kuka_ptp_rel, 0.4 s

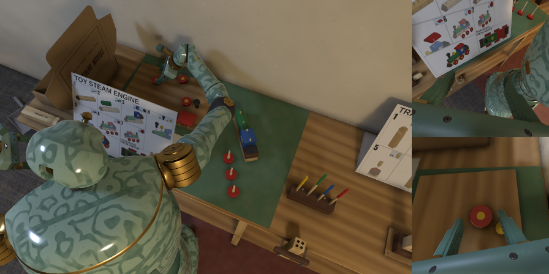R joints 62 49 -43 69 -111 80 -77, 639 -339 54, 35 52 -78, 84 -55 1, 58. L joints 78 70 -57 134 -86 76 -56, 370 143 218, -5 -71 -70, -100 7 0, 84. Torso joints 242. Base. Camera -233 -185 1131, 42 -18 -89, -41 -91 -1

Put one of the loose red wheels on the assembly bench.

R: PTP_REL {A1 -0.35, A2 -3.49, A3 -0.83, A4 -3.87, A5 -0.42, A6 -2.56, A7 -0.90}
